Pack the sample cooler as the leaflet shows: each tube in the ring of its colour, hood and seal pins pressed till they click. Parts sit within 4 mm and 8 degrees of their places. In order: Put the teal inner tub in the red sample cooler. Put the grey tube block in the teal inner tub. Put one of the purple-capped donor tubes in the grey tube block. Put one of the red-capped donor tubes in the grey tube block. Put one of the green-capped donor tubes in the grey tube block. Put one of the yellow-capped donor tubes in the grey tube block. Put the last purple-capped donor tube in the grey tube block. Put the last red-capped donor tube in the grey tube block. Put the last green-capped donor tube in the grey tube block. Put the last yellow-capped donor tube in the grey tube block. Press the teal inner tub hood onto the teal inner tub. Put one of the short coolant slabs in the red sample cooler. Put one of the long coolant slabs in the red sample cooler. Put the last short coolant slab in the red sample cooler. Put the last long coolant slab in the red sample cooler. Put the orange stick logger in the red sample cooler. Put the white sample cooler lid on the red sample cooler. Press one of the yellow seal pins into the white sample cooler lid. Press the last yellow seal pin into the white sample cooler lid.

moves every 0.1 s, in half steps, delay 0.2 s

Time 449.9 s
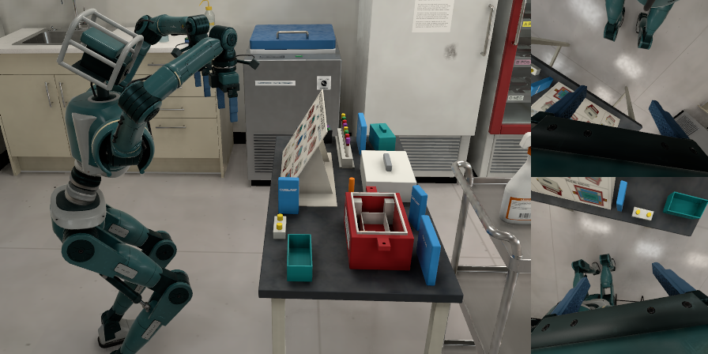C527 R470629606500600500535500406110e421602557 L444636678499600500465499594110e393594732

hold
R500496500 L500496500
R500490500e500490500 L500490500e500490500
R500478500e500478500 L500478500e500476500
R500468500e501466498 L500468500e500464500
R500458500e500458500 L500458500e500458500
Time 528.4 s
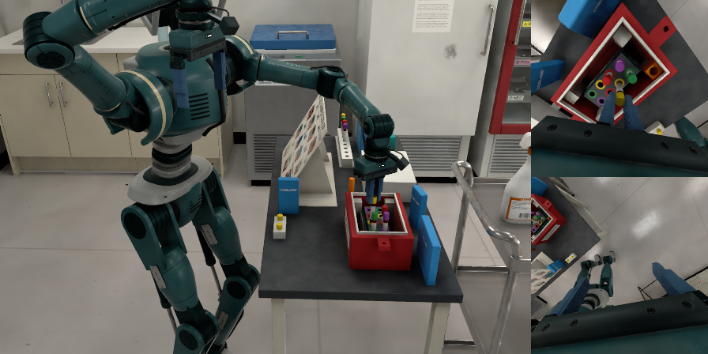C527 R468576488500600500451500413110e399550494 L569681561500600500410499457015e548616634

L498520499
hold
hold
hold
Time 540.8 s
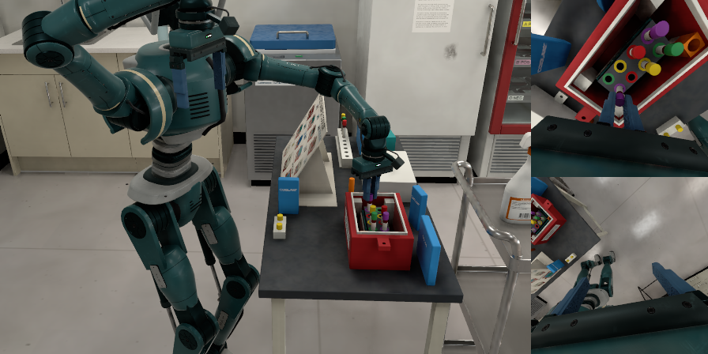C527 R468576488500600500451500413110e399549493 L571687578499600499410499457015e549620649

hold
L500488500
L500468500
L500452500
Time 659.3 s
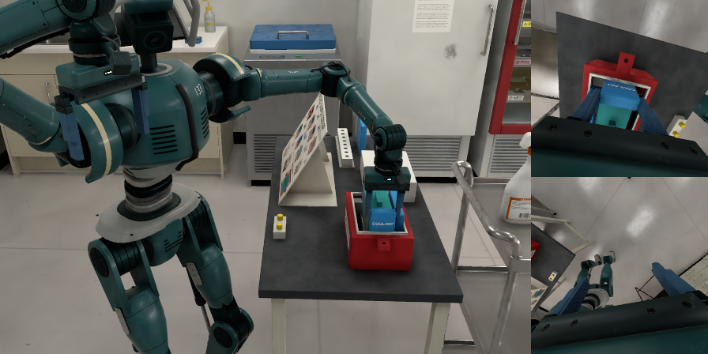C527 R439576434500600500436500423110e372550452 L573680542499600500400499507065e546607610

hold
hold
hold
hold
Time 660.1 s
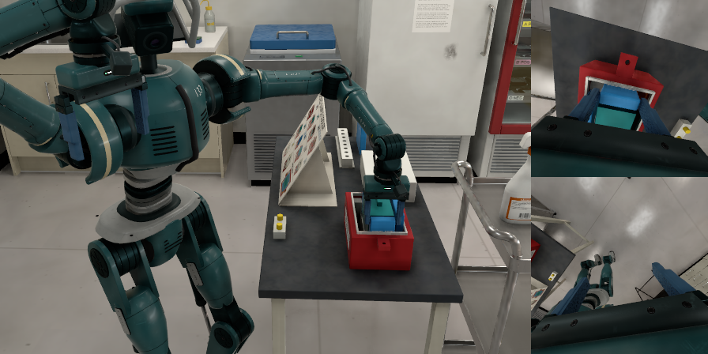C527 R439576434500600500436500423110e372550452 L573685542499600501400499507074e547608609

L499498502
L499488502
L500472500
L501454498
L500444500
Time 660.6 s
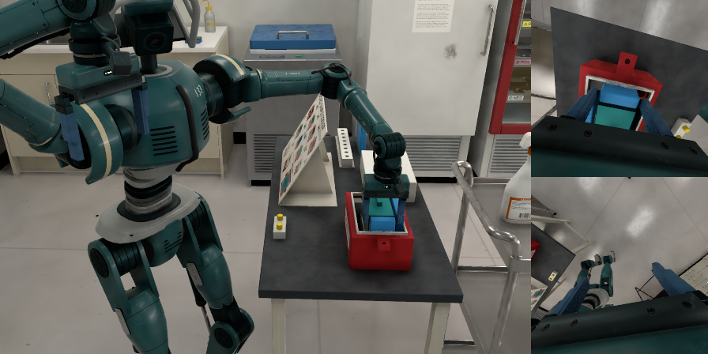C527 R439576434500600500436500423110e372550452 L572683542499600501400499507076e547607609

L498448499
L498462499
L500480500
hold
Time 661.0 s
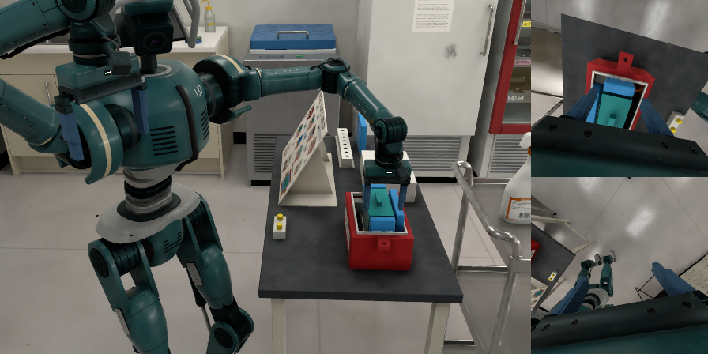C527 R439576434500600500436500423110e372550452 L572672542499600501400499507076e546604611

hold
L500500500
hold
B498503500
B494508500
B490514500
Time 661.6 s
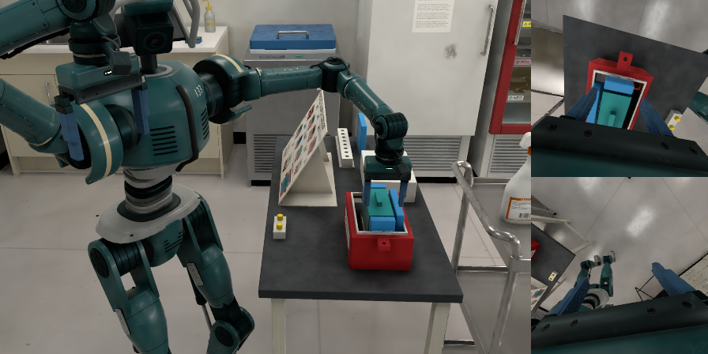C527 R439576434500600500436500423110e372550452 L572671542499600502400499507076e546603611

B486519500
B483524500
B480529500
B478533500
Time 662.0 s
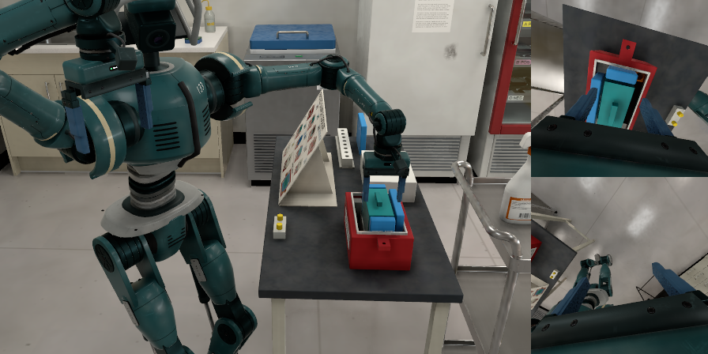C527 R440576442500600500436500423110e373550458 L573671549499600502400499507076e547603617

B475535500
B474536501
B474537501
B474538500
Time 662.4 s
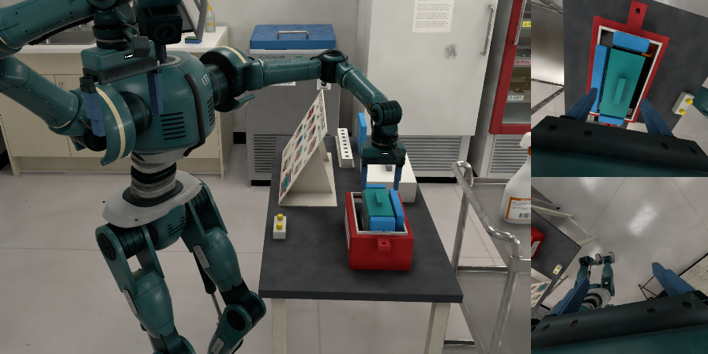C527 R441576459500600500436500423110e374550474 L574671566499600502400499507076e548603633

B475537500
B476534500
B478531500
B480528500
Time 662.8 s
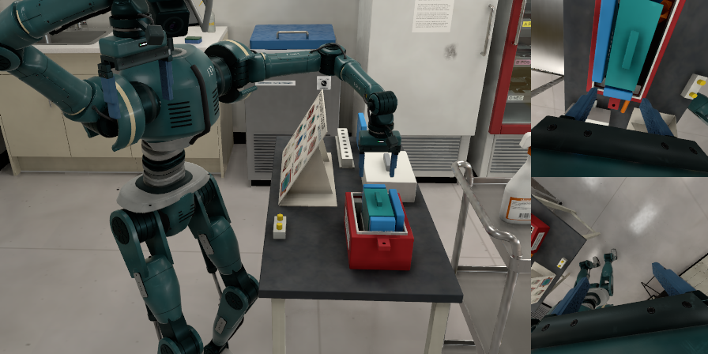C527 R443576478500600500436499423110e376550493 L576671585499600501400499507076e549603652

B484523500
B487518500
B491512500
B495507500
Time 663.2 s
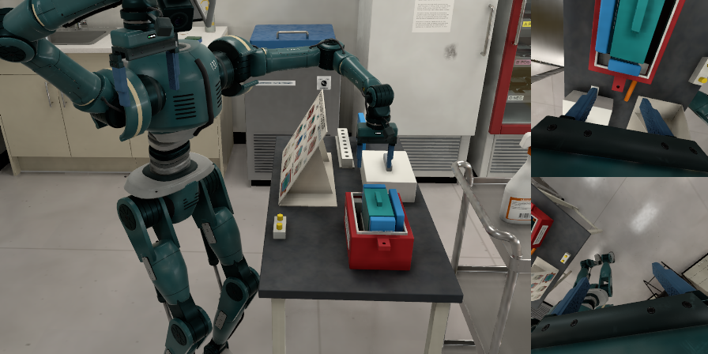C527 R444576491500600499436499423110e377550508 L577671599499600501400499507076e550603667

hold
hold
hold
hold
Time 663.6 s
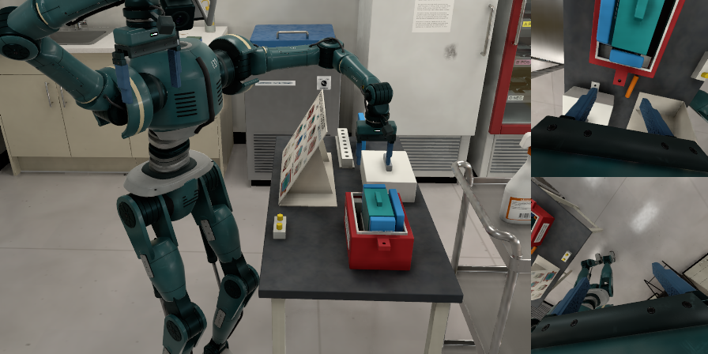C527 R444576494500600500436499423110e377550512 L577671602499600501400499507076e551603671

hold
hold
hold
L501480503500500500493
L501458512
